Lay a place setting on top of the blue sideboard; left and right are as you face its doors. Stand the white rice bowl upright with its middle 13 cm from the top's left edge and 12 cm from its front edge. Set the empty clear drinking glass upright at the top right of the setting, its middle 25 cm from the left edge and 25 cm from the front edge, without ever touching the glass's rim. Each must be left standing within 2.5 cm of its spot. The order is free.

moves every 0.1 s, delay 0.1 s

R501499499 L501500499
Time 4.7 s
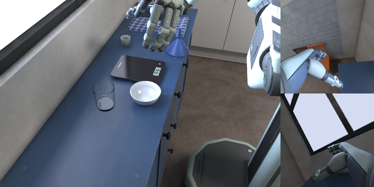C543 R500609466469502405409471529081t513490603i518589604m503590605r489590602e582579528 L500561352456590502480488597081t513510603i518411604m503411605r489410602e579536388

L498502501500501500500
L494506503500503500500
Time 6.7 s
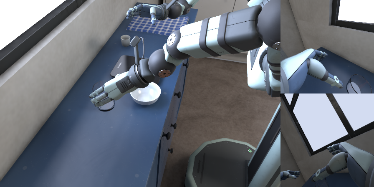C543 R500609466469502405409471529081t513490603i518589604m503590605r489590602e582579528 L474628385456566561576490565081t513510603i518411604m503411605r489410602e558551338

L507529527504512510500e475532487
L507523524503509509500
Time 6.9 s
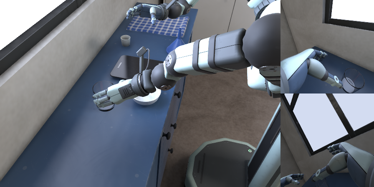C543 R500609466469502405409471529081t513490603i518589604m503590605r489590602e582579528 L475635391458561567582494557081t513510603i518411604m503411605r489410602e552558334

L507516519502506507500
L506510514502504505500
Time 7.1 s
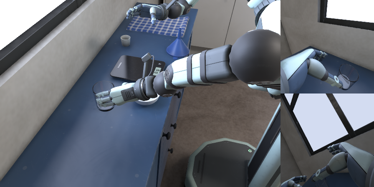C543 R500609466469502405409471529081t513490603i518589604m503590605r489590602e582579528 L476640396458557571586498552081t513510603i518411604m503411605r489410602e548564333

L504504508
L503501503
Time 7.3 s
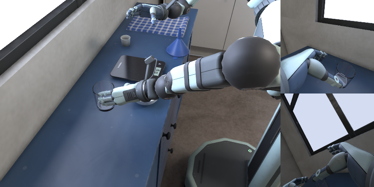C543 R500609466469502405409471529081t513490603i518589604m503590605r489590602e583579528 L477642399458555573587500550081t513510603i518411604m503411605r489410602e545567332

hold
hold
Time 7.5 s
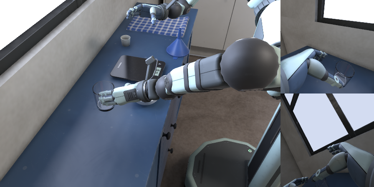C543 R500609466469502405409471529081t513490603i518589604m503590605r489590602e583579528 L478642399459554573587500550081t513510603i518411604m503411605r489410602e545568332

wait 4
L502498500
hold
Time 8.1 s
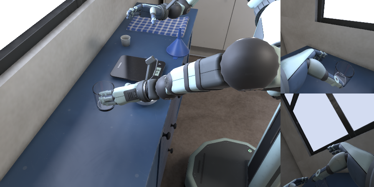C543 R500609466469502405409471529081t513490603i518589604m503590605r489590602e583579528 L478642399458554573587500550081t513510603i518411604m503411605r489410602e545568332

hold
L501500500
Lt500501500i500498500
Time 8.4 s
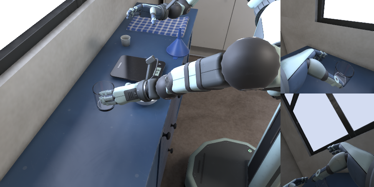C543 R500609466469502405409471529081t513490603i518589604m503590605r489590602e583579528 L478641399459555573587500550081t513510603i518411604m503411605r489410602e545568332

Lt500507497i500492496m500495498r500498499
Lt500514493i500486492m500490494r500492496
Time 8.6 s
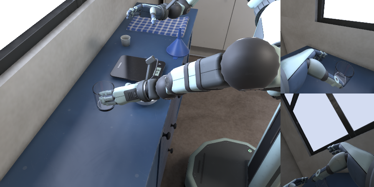C543 R500609466469502405409471529081t513490603i518589604m503590605r489590602e583579528 L478642399459555573587500550081t513511603i518410604m503410605r489410602e545568332

Lt499517489i500481487m500483488r500488493
Lt500514488i500485489m500487490r500483488
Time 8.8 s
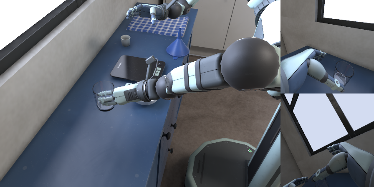C543 R500609466469502405409471529081t513490603i518589604m503590605r489590602e583579528 L478642399459555573587500550081t513520599i518403601m503404601r489405600e545568332

Lt500508492i500491492m500491493
Li500496495m500494495r500492493
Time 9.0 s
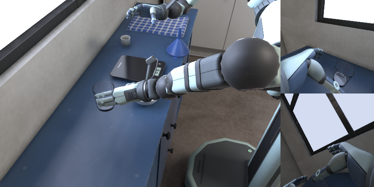C543 R500609466469502405409471529081t513490603i518589604m503590605r489590602e583579528 L478642399459555573587500550081t512529591i518393593m503394594r489395593e545568332

Lm500496497r500496497
Li500501501m500499500r500501500
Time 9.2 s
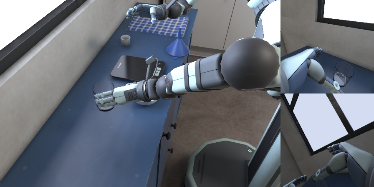C543 R500609466469502405409471529081t513490603i518589604m503590605r489590602e583579528 L478642399459555573587500550081t513530590i518391590m503391592r489390589e545568332

L500502500501501501500t500497503i500506505m500504504r500505504
L499506501502501502500t500493506i500509508m500508507r500509507
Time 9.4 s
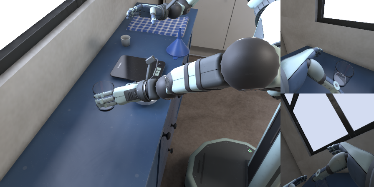C543 R500609466469502405409471529081t513490603i518589604m503590605r489590602e583579528 L478642399459554573587500549081t513531590i518391591m503390592r489391589e545568332

L498511501503500502500t500490508i500511508m500511508r500510508
L498514502504500502500t500491507i500506504m500506504r500505504
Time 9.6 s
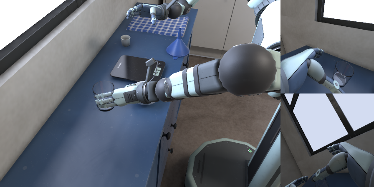C543 R500609466469502405409471529081t513490603i518589604m503590605r489590602e583579528 L477643400458553574587500549081t512526594i518397596m503395596r489396594e544570331

L497517503506501503500t500493504i500505503m500506503r500505503
L496521505507501504500t500498502i500504502m500501501
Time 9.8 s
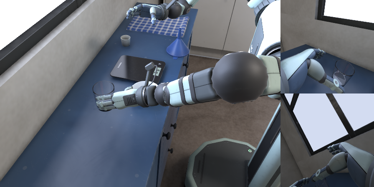C543 R500609466469502405409471529081t513490603i518589604m503590605r489590602e583579528 L476647400458549576587500549081t512520598i518402599m503400599r489400596e542574331

L494525506508501505500t500494502i500511504m500506502
L492527507508501505500t500504497i500501500m500502501r500501501
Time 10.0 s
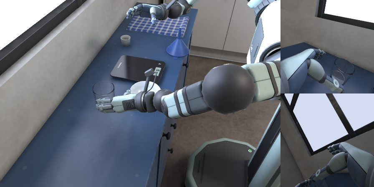C543 R500609466469502405409471529081t513490603i518589604m503590605r489590602e583579528 L475651402457544579588500548081t513518599i518404600m503402600r489402598e538580331

L490528512508501505500t500501499m500501501
L487528519508500505500t500497501i500498499
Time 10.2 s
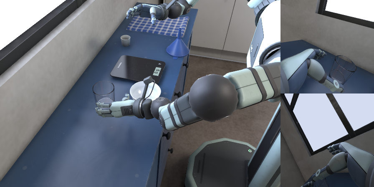C543 R500609466469502405409471529081t513490603i518589604m503590605r489590602e583579528 L473657403456538581588500548081t513519599i518407601m503404601r489403598e533588334

L486523524506500503500t501483506i500508503m500504501
L487515526t501500500i500499500m500500501
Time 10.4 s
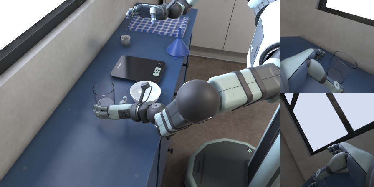C543 R500609466469502405409471529081t513490603i518589604m503590605r489590602e583579528 L470663408455532583588500548081t513516600i518406601m503403601r489403598e528596339

L490507521t500496501i500501500m500502500
L494504514t500508497i500494498m500498499
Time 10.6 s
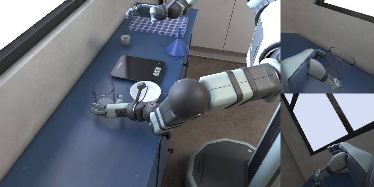C543 R500609466469502405409471529081t513490603i518589604m503590605r489590602e583579528 L467666413455531584588500547081t513512602i518408602m503405602r489403598e525600345

L497502508
Lt500505498i500497499m500498500
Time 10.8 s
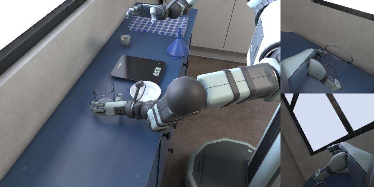C543 R500609466469502405409471529081t513490603i518589604m503590605r489590602e583579528 L465667416455531584588500548081t513516600i518405601m503404601r489403598e524601349

hold
hold
Lt500498501i500502501m500502501r500503502
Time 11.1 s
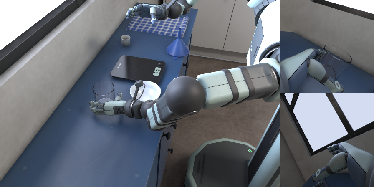C543 R500609466469502405409471529081t513490603i518589604m503590605r489590602e583579528 L465667416455531584588500548081t513517599i518404600m503403601r489403598e524601349

Lt500494503i500505503m500506503r500506503
Lt500491504i500508504m500509503r500509503
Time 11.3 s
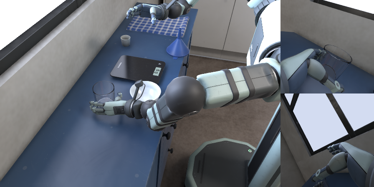C543 R500609466469502405409471529081t513490603i518589604m503590605r489590602e583579528 L465667416455531584588500548081t513516600i518405601m503404602r490404599e524601349

Lt500491504i500510504m500510503r500511502
Lt500492503i500511503m500511502r500511501
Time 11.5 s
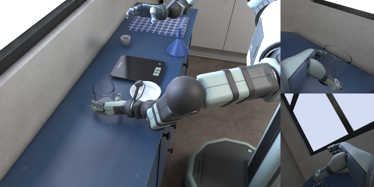C543 R500609466469502405409471529081t513490603i518589604m503590605r489590602e583579528 L465667416455531584588500548081t513511602i518410603m503410604r490410601e524601349

Lt500494501i500508501m500510500r500510500
Lt500494500i500506500m500510500r500506500
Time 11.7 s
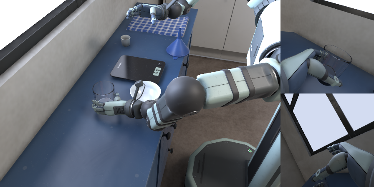C543 R500609466469502405409471529081t513490603i518589604m503590605r489590602e583579528 L465667416455531584588500548077t513506604i518417605m503417606r490418602e524601349

Lt500496500i500499500m500504500r500506500
Lt500491502i500504501m500501500
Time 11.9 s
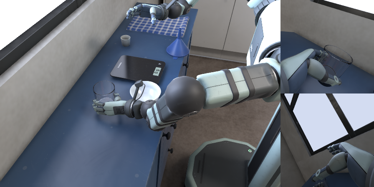C543 R500609466469502405409471529081t513490603i518589604m503590605r489590602e583579528 L465667416455531584588500548071t513504604i518420605m503421605r490422602e524601349

Lt501474502i500513502m500505500
Lt502459497i499523500m500511499r500506500
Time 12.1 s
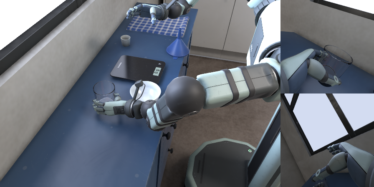C543 R500609466469502405409471529081t513490603i518589604m503590605r489590602e583579528 L465667416455531584588500548071t513503605i518420606m503420605r490423602e524601349

Lt502457495i499523499m500513499r500507500
L501498500i499524499
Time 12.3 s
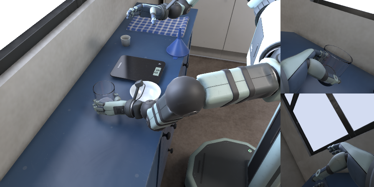C543 R500609466469502405409471529081t513490603i518589604m503590605r489590602e583579528 L465667416455531584588500548068t513501605i517421606m503421605r489423602e524601349

L501495499
L501491498r501507500
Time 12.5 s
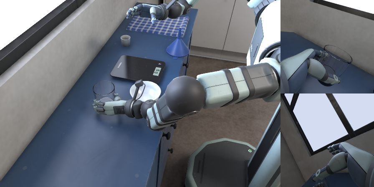C543 R500609466469502405409471529081t513490603i518589604m503590605r489590602e583579528 L465667416455531584588500548068t513501605i517421606m503421605r489423602e524601349

L501486498
R502499500 L501484498
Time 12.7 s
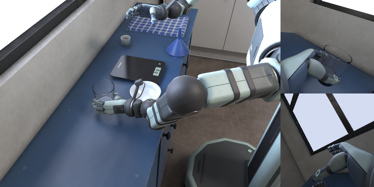C543 R500609466469502405409471529081t513490603i518589604m503590605r489590602e583579528 L465664416455531584588500548068t513501605i517421605m503421605r489423602e525599347

L501485498
L501489499
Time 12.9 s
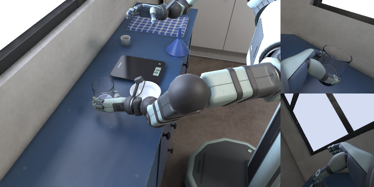C543 R500609466469502405409471529081t513490603i518589604m503590605r489590602e583579528 L465662415455531584588500548067t513501605i517421606m503421605r490424602e525597346

hold
hold
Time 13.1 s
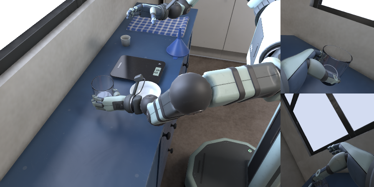C543 R500609466469502405409471529081t513490603i518589604m503590605r489590602e583579528 L465660415455531584588500548066t512500605i517421606m503422605r490425602e526596345

L501499499m501512499r500502500
hold
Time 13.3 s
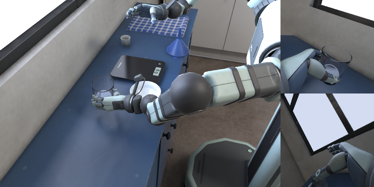C543 R500609466469502405409471529081t513490603i518589604m503590605r489590602e583579528 L465660415455531584588500548066t512500605i517421606m503422605r490426602e526596345

L500498496500499501500
L499497492500498501500
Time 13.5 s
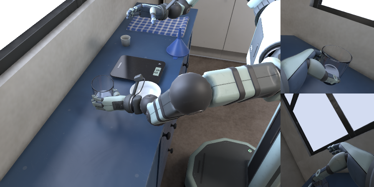C543 R500609466469502405409471529081t513490603i518589604m503590605r489590602e583579528 L465660415454531583588500548066t512500605i517421606m503422605r490425602e526596345

L497498485499495500500
L494498477499492500500
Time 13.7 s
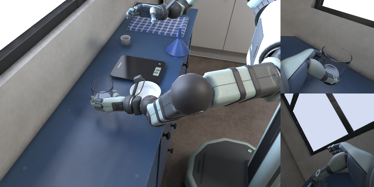C543 R500609466469502405409471529081t513490603i518589604m503590605r489590602e583579528 L464660413453531583587500550066t512500605i517421606m503422605r490425602e526596344

L491499468499489500500
L488499461499487500500
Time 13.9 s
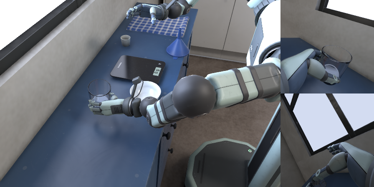C543 R500609466469502405409471529081t513490603i518589604m503590605r489590602e583579528 L462660407448532579583501555066t512500605i517421606m503422605r490425602e527595342

L486498457499487500500
L486497456499487500500
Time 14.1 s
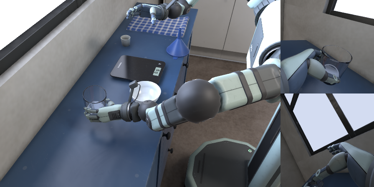C543 R500609466469502405409471529081t513490603i518589604m503590605r489590602e583579528 L458660396439533572576501565066t511500605i517421606m503422605r490425602e530595337

L488500460499489500500
L490504466500491500500
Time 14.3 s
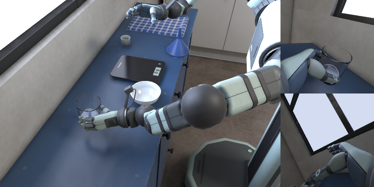C543 R500609466469502405409471529081t513490603i518589604m503590605r489590602e583579528 L455660389434533567571501570066t511500605i517421606m503422605r490425602e531595335

L494509475500494500500
L497514485500496500500
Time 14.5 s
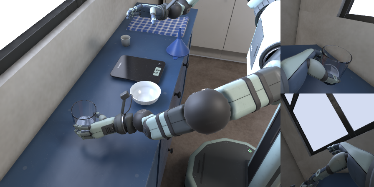C543 R500609466469502405409471529081t513490603i518589604m503590605r489590602e583579528 L453661382430533563567501574066t511500605i517421606m503422605r490425602e532596333

L500515494t504461495r499503500
L501511499
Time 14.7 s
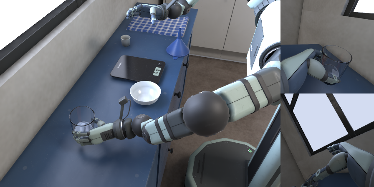C543 R500609466469502405409471529081t513490603i518589604m503590605r489590602e583579528 L452665380429534562566501575066t512500605i517421606m503422605r490425602e532598333

L501505500
hold
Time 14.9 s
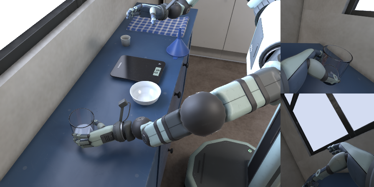C543 R500609466469502405409471529081t513490603i518589604m503590605r489590602e583579528 L452667380429533562566501576066t513500605i517421606m503422605r489426602e531599334

Lr500501501
hold
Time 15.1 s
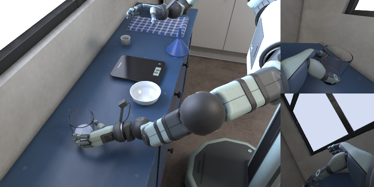C543 R500609466469502405409471529081t513490603i518589604m503590605r489590602e583579528 L452667380429533562566501575066t514500605i517421606m503422605r489426602e530600334

Lt502462496i500523500m500511500
Lt500482500i500511501m500505500r500501500
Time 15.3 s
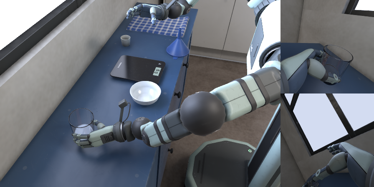C543 R500609466469502405409471529081t513490603i518589604m503590605r489590602e583579528 L452667380429533562566501575066t514500605i518421606m503422605r489425602e530600334

L503501499t499500500i499500500m499500500r500500499
L503501499t500501500i499500500m500499500
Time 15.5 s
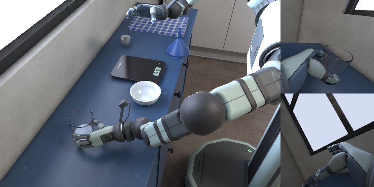C543 R500609466469502405409471529081t513490603i518589604m503590605r489590602e583579528 L452667380429534562566501575067t514500605i518420606m503422605r489425602e530600334

Li499499500r500499500
Lt500499501i500499500m500499500r500498500
